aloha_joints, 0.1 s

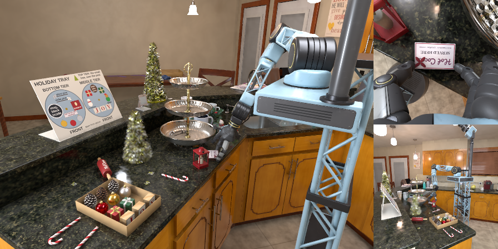R joints 66 79 30 130 14 -30 -13, 472 -140 26, 35 18 -92, 50 -86 2, 94, tips 0 -62 176, 30 112 167, 0 56 178, -30 113 167. Torso joints 877. Base. Camera -94 1044 681, 52 -78 -35, -83 -56 1
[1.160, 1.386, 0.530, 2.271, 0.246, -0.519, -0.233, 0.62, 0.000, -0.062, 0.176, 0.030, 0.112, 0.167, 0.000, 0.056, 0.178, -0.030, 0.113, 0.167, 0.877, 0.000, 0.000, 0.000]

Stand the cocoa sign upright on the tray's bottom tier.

[1.169, 1.381, 0.532, 2.284, 0.244, -0.528, -0.229, 0.52, 0.000, -0.049, 0.176, 0.030, 0.104, 0.172, 0.000, 0.036, 0.176, -0.030, 0.105, 0.172, 0.877, 0.000, 0.000, 0.000]
